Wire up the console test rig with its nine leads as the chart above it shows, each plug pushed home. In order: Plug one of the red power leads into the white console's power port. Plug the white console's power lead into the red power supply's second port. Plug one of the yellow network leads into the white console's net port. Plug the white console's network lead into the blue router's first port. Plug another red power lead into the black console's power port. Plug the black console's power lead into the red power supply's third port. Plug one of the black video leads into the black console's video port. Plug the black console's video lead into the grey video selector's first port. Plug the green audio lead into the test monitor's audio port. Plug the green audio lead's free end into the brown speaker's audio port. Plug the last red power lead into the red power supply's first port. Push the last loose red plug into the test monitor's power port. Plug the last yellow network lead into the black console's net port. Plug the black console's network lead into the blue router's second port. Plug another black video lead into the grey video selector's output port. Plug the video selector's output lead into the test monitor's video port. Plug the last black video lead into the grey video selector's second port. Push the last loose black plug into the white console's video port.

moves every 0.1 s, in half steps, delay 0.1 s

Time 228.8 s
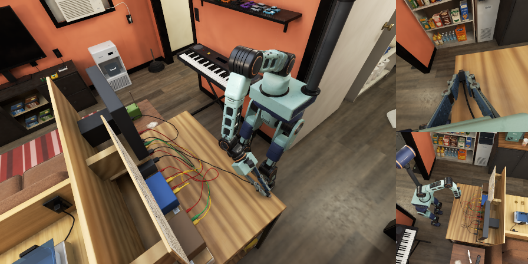C548 R555716346553565445428500430019e534586401

hold
R497476503500504500500
R491454506500510500500
R482448500500520500500
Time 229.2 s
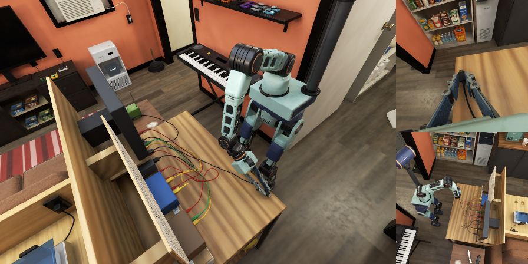C548 R554713346551565444426499432019e535584402

R473456490500530500500
R469470481500536500500
R468484477500536500500e512482505
R467492475500536500500
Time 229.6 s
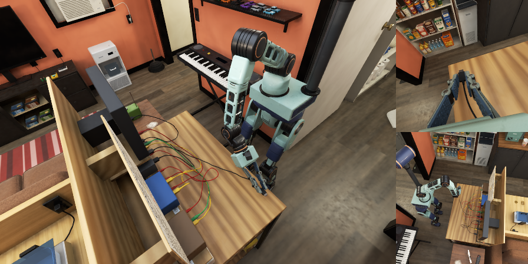C548 R548704344537565434413499451019e537575408

R467492473500536500500
R467492473498536500500
R465492474498536500500
R465494476500536500500
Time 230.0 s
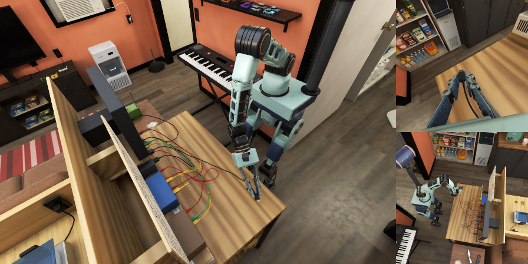C548 R541703338518564425403500476019e540573407

R465494476502536501500
R465494474500536502500
R463494474500538500500
R461496477500538500500
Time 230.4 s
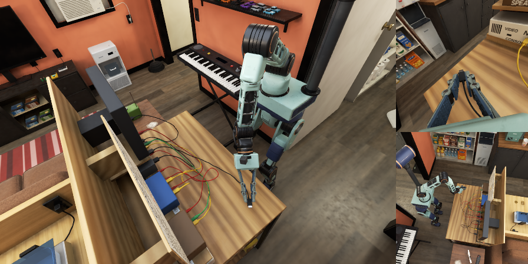C548 R533701332497565424400500504019e545571404

R461496477500536502500
R463496476500536502500
R463496476500538502500
R461496475500538502500
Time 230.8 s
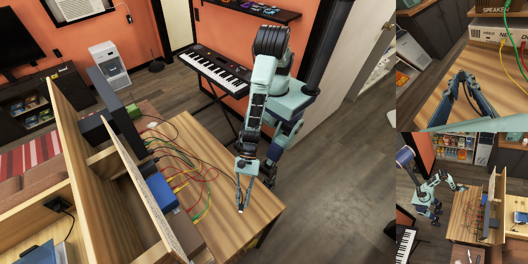C548 R525701326476565428405500531019e553571399

R461496475500536502500
R461496477500536500500
R463498476500538500500
R459498475500538502500
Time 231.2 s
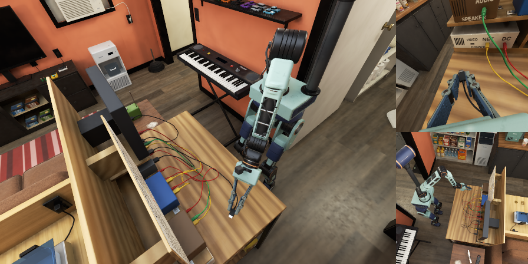C548 R516700321458565437417500556019e563573394

R454500470500536502500
R443506463500534502500
R433510455499532502500
R437512454499522502500
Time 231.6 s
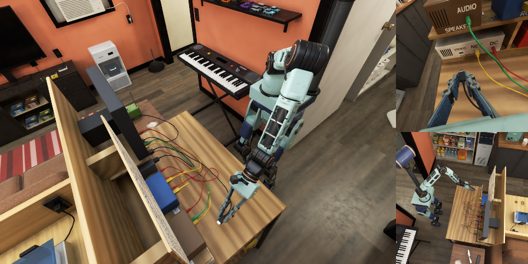C548 R505701313442565450435500576019e575580385

R445514460499512502500
R458510471499506502500
R470508481499504502500
R485504489
